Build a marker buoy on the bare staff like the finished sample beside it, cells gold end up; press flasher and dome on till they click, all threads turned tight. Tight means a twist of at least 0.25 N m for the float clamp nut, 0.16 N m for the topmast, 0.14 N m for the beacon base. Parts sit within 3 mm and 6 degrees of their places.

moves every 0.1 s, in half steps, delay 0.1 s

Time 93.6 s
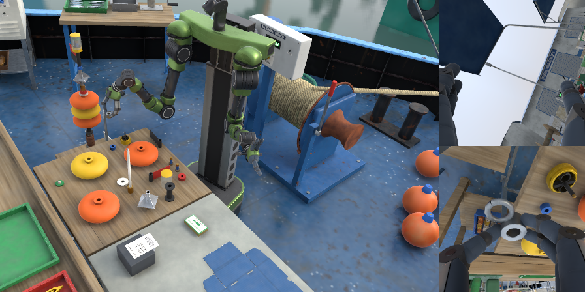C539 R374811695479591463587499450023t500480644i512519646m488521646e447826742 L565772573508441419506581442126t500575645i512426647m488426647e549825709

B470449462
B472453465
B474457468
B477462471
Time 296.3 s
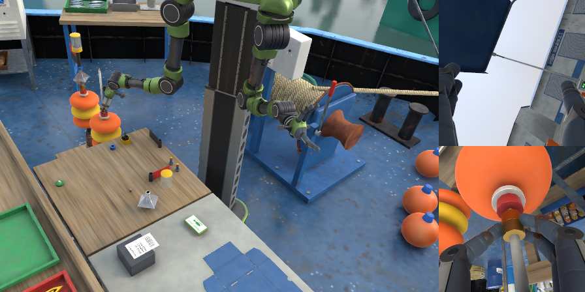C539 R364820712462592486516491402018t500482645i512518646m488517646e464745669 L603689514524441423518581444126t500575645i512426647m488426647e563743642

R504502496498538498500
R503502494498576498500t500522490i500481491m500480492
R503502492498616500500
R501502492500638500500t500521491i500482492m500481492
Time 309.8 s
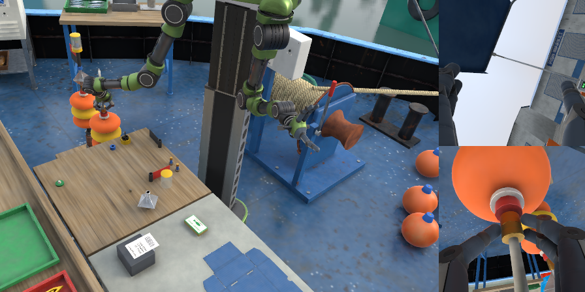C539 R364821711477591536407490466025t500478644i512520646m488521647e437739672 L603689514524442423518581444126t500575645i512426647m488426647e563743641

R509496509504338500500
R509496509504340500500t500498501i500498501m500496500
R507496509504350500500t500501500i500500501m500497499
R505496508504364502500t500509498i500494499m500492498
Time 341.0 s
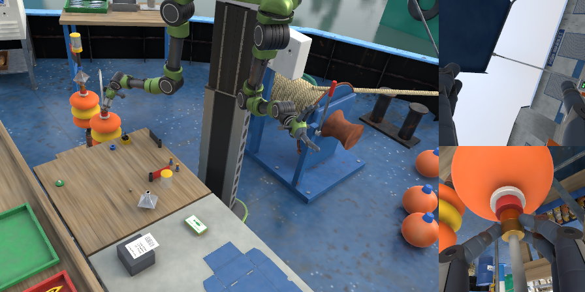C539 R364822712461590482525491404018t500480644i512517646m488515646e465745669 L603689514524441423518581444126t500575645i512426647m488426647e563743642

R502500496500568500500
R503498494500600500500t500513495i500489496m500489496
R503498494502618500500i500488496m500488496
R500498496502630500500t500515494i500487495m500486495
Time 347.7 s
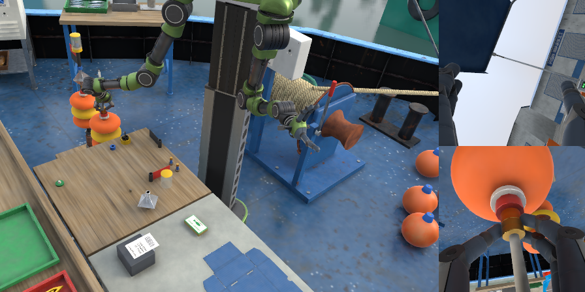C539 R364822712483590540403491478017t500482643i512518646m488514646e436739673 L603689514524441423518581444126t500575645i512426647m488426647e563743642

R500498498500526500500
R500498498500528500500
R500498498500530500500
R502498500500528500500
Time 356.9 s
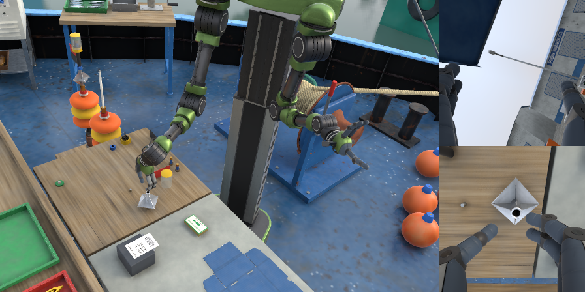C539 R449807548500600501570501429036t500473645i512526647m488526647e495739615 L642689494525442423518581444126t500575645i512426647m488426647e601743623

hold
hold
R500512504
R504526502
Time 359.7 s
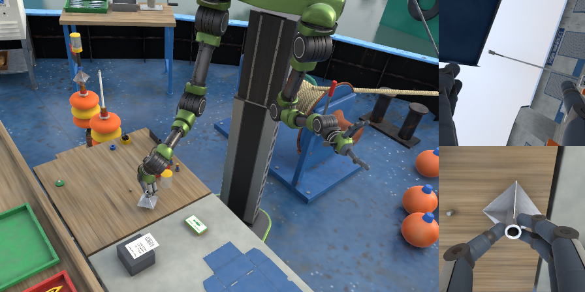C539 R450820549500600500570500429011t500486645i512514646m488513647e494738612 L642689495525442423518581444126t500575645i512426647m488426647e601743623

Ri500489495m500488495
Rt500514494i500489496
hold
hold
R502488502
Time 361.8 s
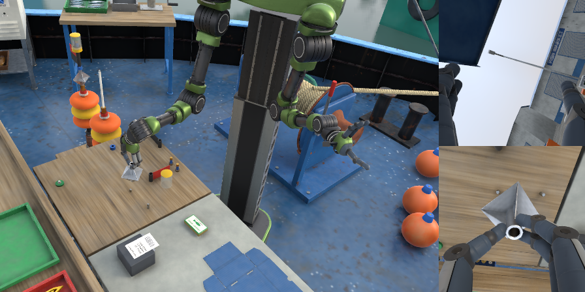C539 R427788566501600500581499441009t500487644i512513646m488513646e492741625 L642689495524441423518581444126t500575645i512426647m488426647e601743623

R409432572500490502500
R426442560500492502500
R441454549502492502500
R463470533
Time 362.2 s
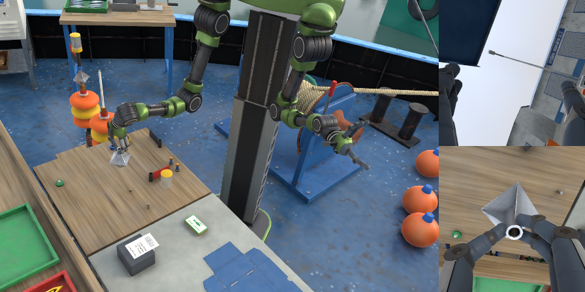C539 R415780575501600499583499445009t500487644i512513646m488513646e489741626 L642689495524441423518581444126t500575645i512426647m488426647e601743623

hold
hold
hold
Rt500513495i500488495m500487495
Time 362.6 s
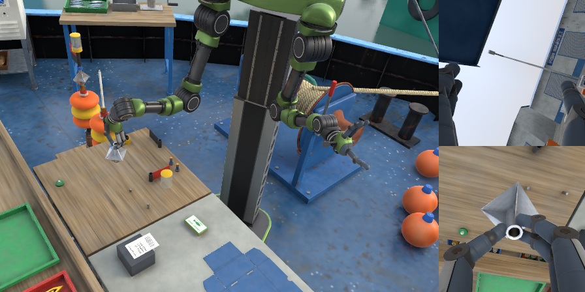C539 R411777578500600500584500447009t500487644i512513646m488513646e487741626 L642689495525442423518581444126t500575645i512426647m488426647e601743623

R502498502
hold
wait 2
R504498502
hold
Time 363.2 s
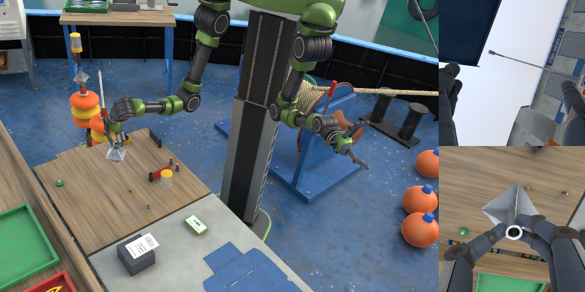C539 R411777578500600500584500446009t500486644i512513646m488512646e487741627 L642689495525442423518581444126t500575645i512426647m488426647e601743623

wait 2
R502498500498500500500 B500500499
B500500492
B501500478
B501500461
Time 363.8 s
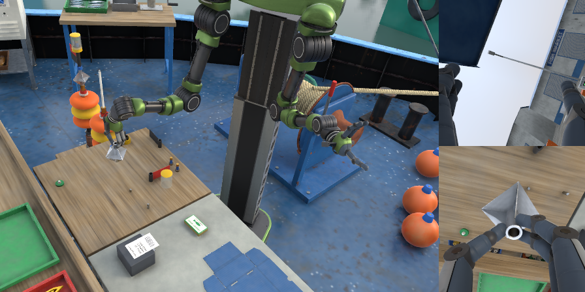C539 R410777582500600500583500444009t500486644i512513646m488512646e487741629 L638689493522442422516581444126t500575645i512426647m488426647e600743622

B502500446
B502500436
B502500429
B502500427
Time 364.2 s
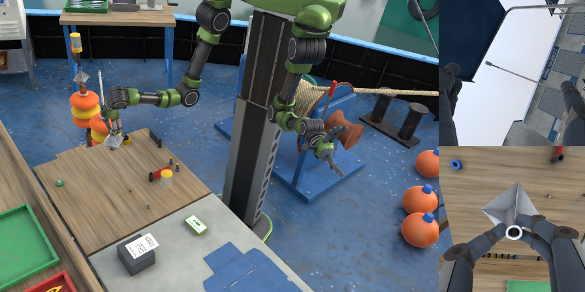C539 R402777605500600500574500433009t500486644i512513646m488512646e485741638 L615689483511442420508581442126t500575645i512426647m488426647e597743617

B502500429
B502500436
B501500447
B501500460
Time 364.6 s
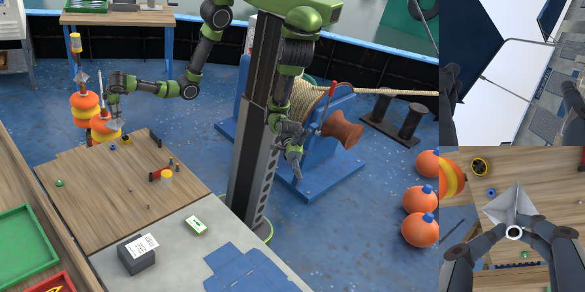C539 R398777638500600499559500419009t500486644i512513646m488512646e486741654 L582689476495441419496581442126t500575645i512426647m488426647e591743611

B501500476
hold
hold
hold
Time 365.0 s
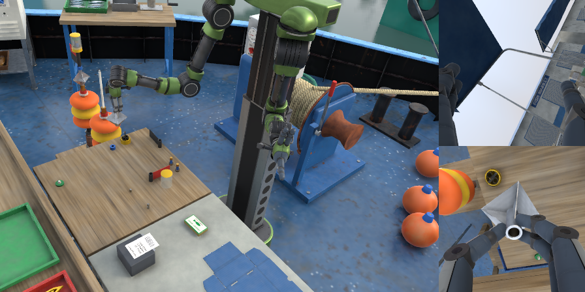C539 R398777648500600499554500416009t500486644i512513646m488512646e487741660 L572689475490441420493581442126t500575645i512426647m488426647e589743609

hold
hold
hold
R490478527500496500500
R477454554500492500500
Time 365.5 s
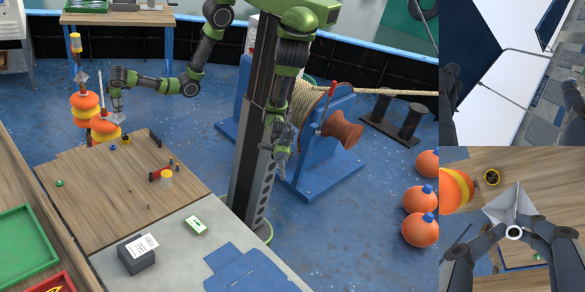C539 R398777647500600500554500416009t500486644i512513646m488512646e487741660 L572689475490442420493581442126t500575645i512426647m488426647e589743609

R462428587500486500500
R454410608500482500500
R447398622500482500500
R445390628500482502500
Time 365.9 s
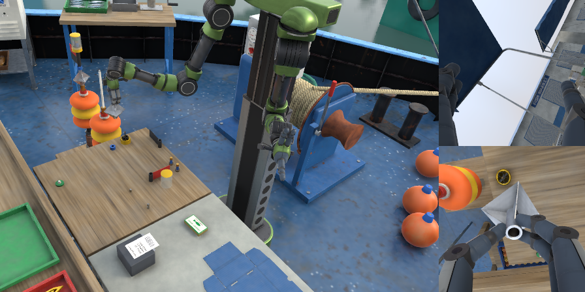C539 R392767660500600499560499420009t500486644i512513646m488512646e481739663 L572689475490442420493581442126t500575645i512426647m488426647e589743609

R441386627502482502500
R441384627502482502500
R439384627502482500500
R439386625500484500500
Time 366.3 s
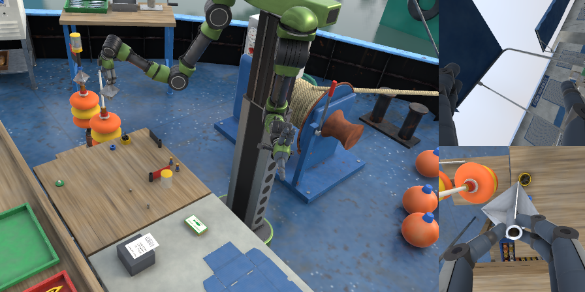C539 R382750679500600499567500426009t500486644i512513646m488512646e469733669 L572689475490441420493581442126t500575645i512426647m488426647e589743609

R439390623500484500500
R441396619500484502500
R444412612502484502500
R449432602502486502500
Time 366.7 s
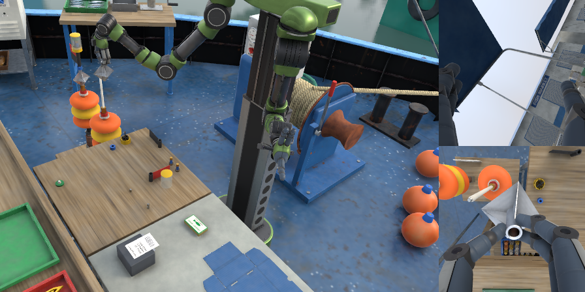C539 R372734697500600499574499432009t500486644i512513646m488512646e455724678 L572689475490441420493581442126t500575645i512426647m488426647e589743609

R456458587502488500500
R464480569500488502500
R476492546
hold
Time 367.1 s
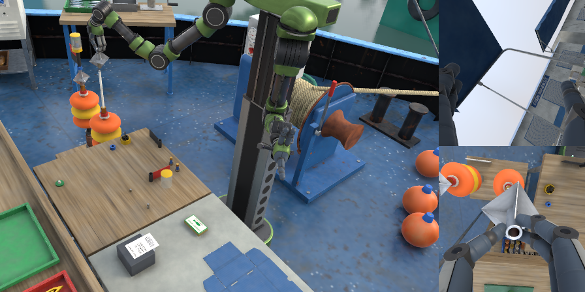C539 R364728710500600499578499437009t500486644i512513646m488512646e449717685 L572689476490441420493581442126t500575645i512426647m488426647e589743609

R497498510
hold
hold
hold
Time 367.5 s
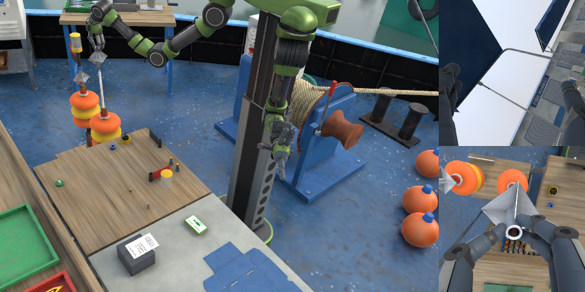C539 R363728713500600499579500439009t500486644i512513646m488512646e449717685 L572689475490441420493581442126t500575645i512426647m488426647e589743608

R504508498498500500500
R504516498496500498500
R504526498
R504528498496498498500
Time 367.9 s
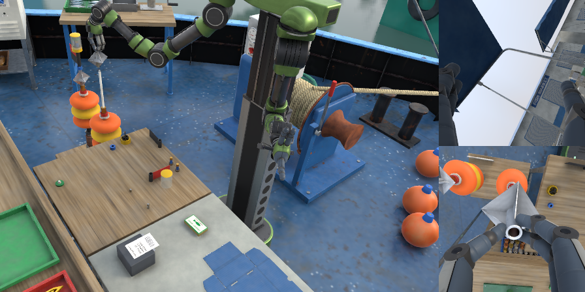C539 R363730712500600498579499439009t500486644i512513646m488512646e449717686 L572689475490441420493581442126t500575645i512426647m488426647e589743609

R504530498
R504532498
R504546498
R504562500
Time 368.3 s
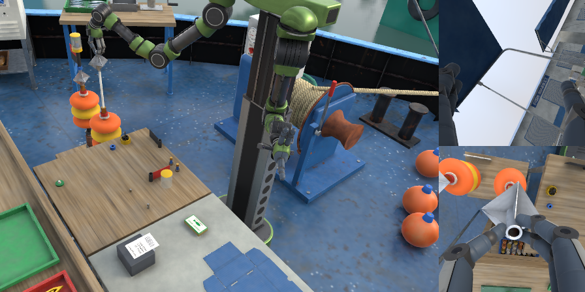C539 R363735712501600497579497439009t500486644i512513646m488512646e451718686 L572689475490441420493581442126t500575645i512426647m488426647e589743609

R504588500
R504610500498500502500
R504624500490500505500
R504626502479500508500
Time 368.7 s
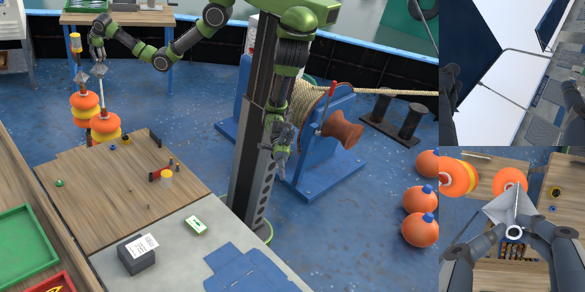C539 R363748712501600496579497439009t500486644i512513646m488512646e454722685 L572689475490441420493581442126t500575645i512426647m488426647e589743608

R506620505461500515500t500512495m500486494
R507614507444500521500
R507608511436500522500
R507606511440500523500
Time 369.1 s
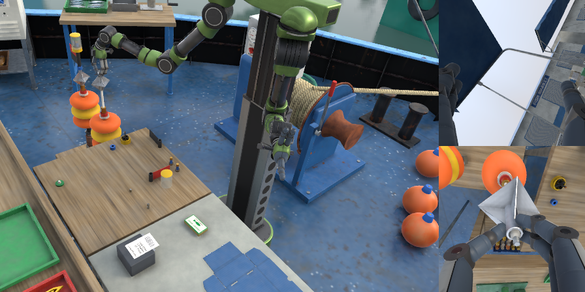C539 R363769713493596472580488442009t500487644i512513646m488513647e462726689 L572689475490441420493581442126t500575645i512426647m488426647e589743609

R505606507456502516500
R504606502475502510500
R504594500
R504578498t500509497i500491497m500486493
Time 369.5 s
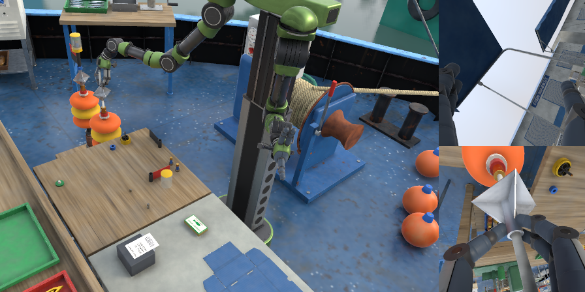C539 R363784713488588455581483444009t500487644i512513645m488513647e463727693 L572689476490441420493581442126t500575645i512426647m488426647e589743608

R502556500498500502500t500507498i500493498m500488494
R502538500
R502520500
R504510500
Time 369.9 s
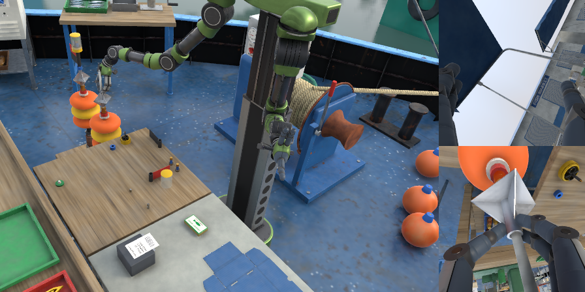C539 R363793713487588454581482444010t500486645i512513645m488513647e462726694 L572689475490441420493581442126t500575645i512426647m488426647e589743608

hold
hold
hold
hold
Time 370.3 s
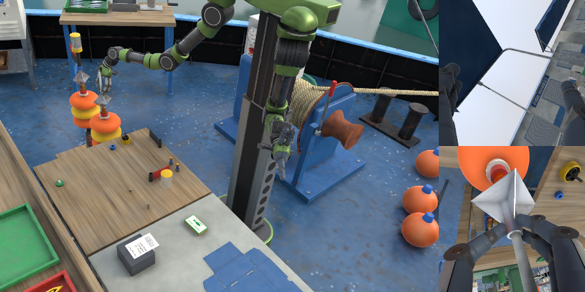C539 R363794713487588454581483444010t500486645i512513645m488513647e462726694 L572689475490441420493581442126t500575645i512426647m488426647e589743608

Rt500506498i500495499m500491496
Rt500502500i500498500m500497499
Rt500499500i500501500m500501500
Rt500498500i500502500m500502500
Rt500497500i500503500m500503500
Rt500496500i500504500m500504499
Rt500489500i500512500m500512499
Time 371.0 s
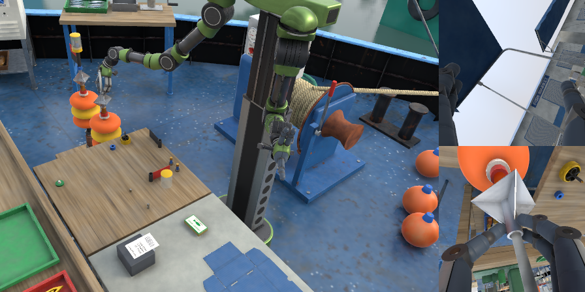C539 R363794713487588454581482444016t500483645i512516646m488517648e462726694 L572689475490441420493581442126t500575645i512426647m488426647e589743608

Rt500491500m500510499
Ri500507501m500507500
Rm500502500
R504496500
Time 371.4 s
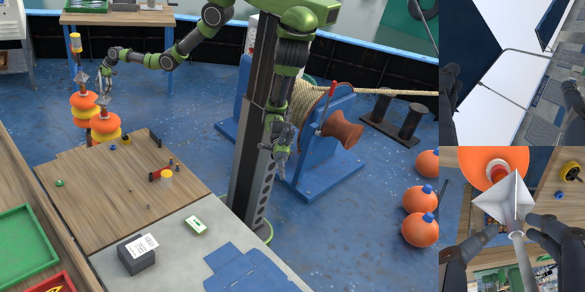C539 R363794713487588454581482444035t500474645i512526646m488526647e462726694 L572689475490441420493581442126t500575645i512426647m488426647e589743608

R507488507t500499500
R513478513
R516470520
R518466522
R520464522
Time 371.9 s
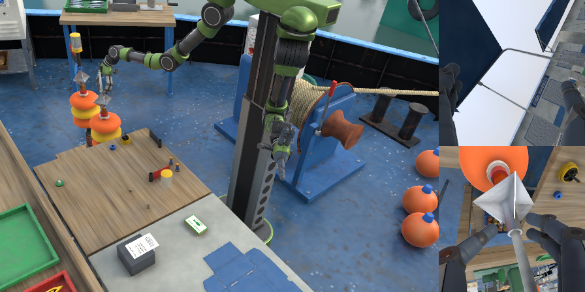C539 R365791715487588454581482444036t500473645i512526647m488526647e464727694 L572689475490441420493581442126t500575645i512426647m488426647e589743608

R520464524
R520466524
R520466524t500497500i500503500m500503500
R520466522502504500500
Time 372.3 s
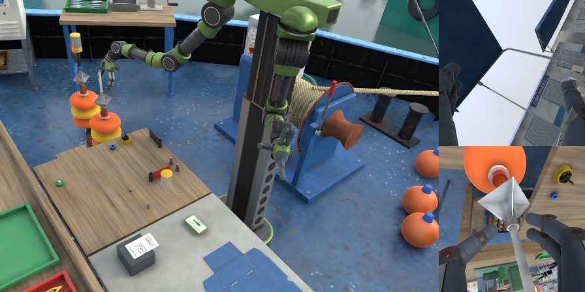C539 R367787718487588454581483444036t500473645i512526647m488526647e465727695 L572689475490441420493581442126t500575645i512426647m488426647e589743608

R524464520504508500500
R533472511508514499500
R545482496510518499500
R557504469512518501500
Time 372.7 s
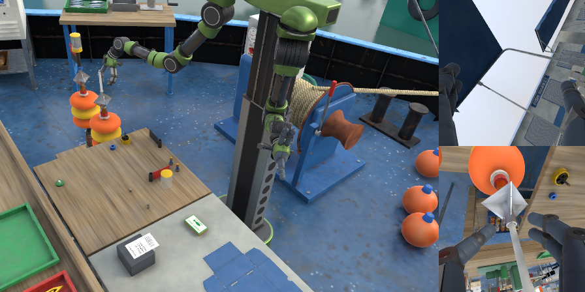C539 R370782721485589456579484441042t500470645i512529647m488529647e468729695 L572689476490441420493581442126t500575645i512426647m488426647e589743608

R565522443512516503500
R566540411514512503500
R558550387516510501500
R550556368516510499500
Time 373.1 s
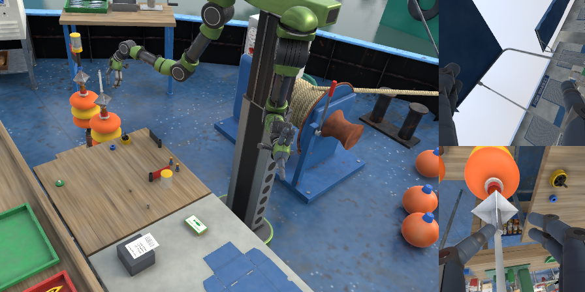C539 R379784715481591463574488433042t500470645i512529647m488529647e480737687 L572689475490442420493581442126t500575645i512426647m488426647e589743608

R543560355514512499500
R539564349512512501500
R538570347508514501500
R535578351506514503500
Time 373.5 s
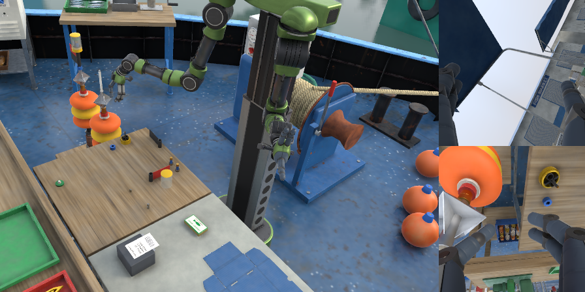C539 R385794694479594472569494428042t500470645i512529647m488529647e493743676 L572689475490442420493581442126t500575645i512426647m488426647e589743608

R533588358504514504500
R527600370501514508500
R522610384499514510500
R517610401497514510500
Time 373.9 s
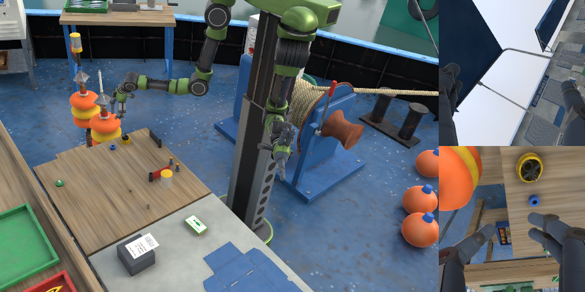C539 R390807672476594477564497423042t500470645i512529647m488529647e501745670 L572689475490442419493581442126t500575645i512426647m488426647e589743608

R513602419497512510500
R510586437497510508500
R506570452497508506500
R505544470498504504500
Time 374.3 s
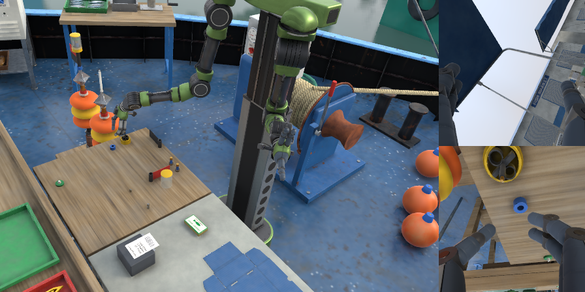C539 R392823659470593478558500419042t500470645i512529647m488529647e501744668 L572689475490442419493581442126t500575645i512426647m488426647e589743608

hold
R503508494498500502500
hold
R502500500
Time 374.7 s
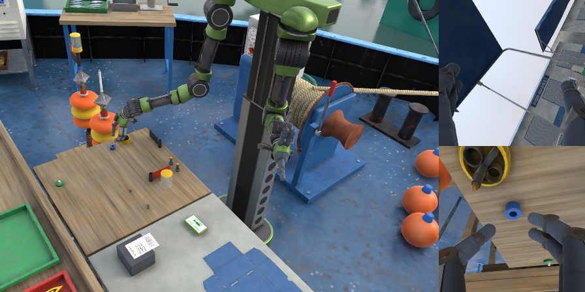C539 R393829655468592478557500418042t500470645i512529647m488529647e499744667 L572689475490442420493581442126t500575645i512426647m488426647e589743609

hold
R502502502
R498512498
R494524495
R489534491
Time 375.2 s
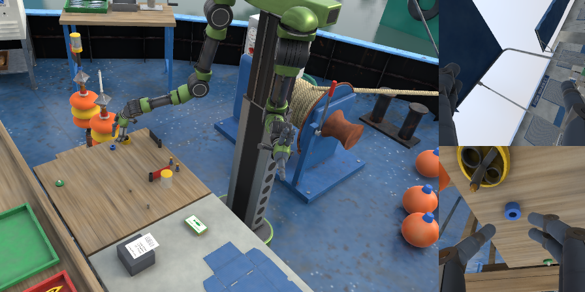C539 R393830655468592477557500418042t500470645i512529647m488529647e498744667 L572689475490442420493581442126t500575645i512426647m488426647e589743608

R487538491
R489540491502502500500
R489538491
R493532493
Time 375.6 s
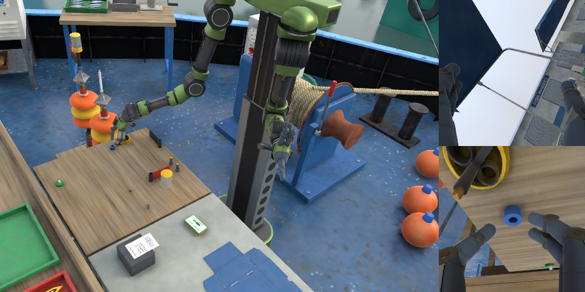C539 R391836653468592478557500418042t500470645i512529647m488529647e492743665 L572689475490442420493581442126t500575645i512426647m488426647e589743608

R493526493500500500500
R494522495
R494518495
hold
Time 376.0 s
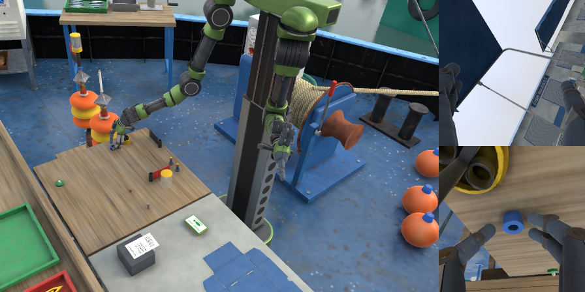C539 R389840652468592478556500417042t500470645i512529647m488529647e487741664 L572689475490442420493581442126t500575645i512426647m488426647e589743609

hold
hold
Rt500504500i500496500m500495500
Ri500495500
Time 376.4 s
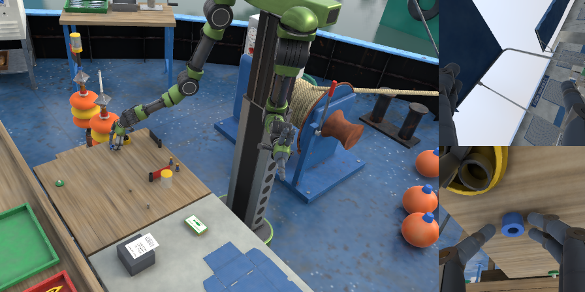C539 R389841652468592478556500417042t500470645i512529647m488529647e486741664 L572689475490442420493581442126t500575645i512426647m488426647e589743609

Rt500504500m500494500
Rt500504500i500495500m500494500
Rt500504500i500495500m500494500
R502500502t500504500i500495500m500494500
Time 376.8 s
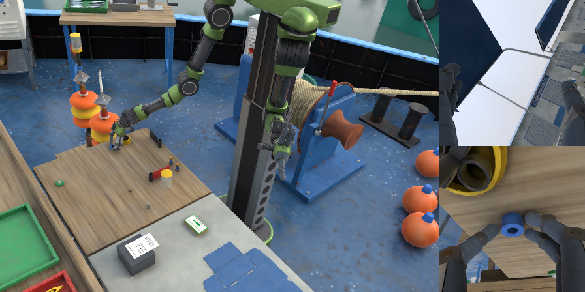C539 R389841652468592478556500417032t500474645i512525647m488523647e486741664 L572689475490442420493581442126t500575645i512426647m488426647e589743609

Rt500504500i500495500m500494500
Rt500504500i500495500m500494500
Rt500499500i500495500m500499499
Ri500495500m500500499
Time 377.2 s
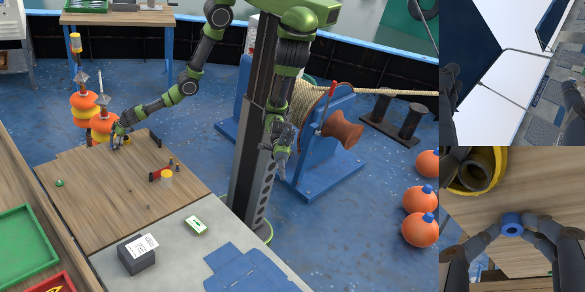C539 R389841652468592478556500417023t500478645i512521647m488518647e486741664 L572689475490442420493581442126t500575645i512426647m488426647e589743608

Rt500505499i500497499m500495498
Rt500516495i500491497m500487496
Rt500525490i500484494m500480493
Rt500526487i500481492m500479491
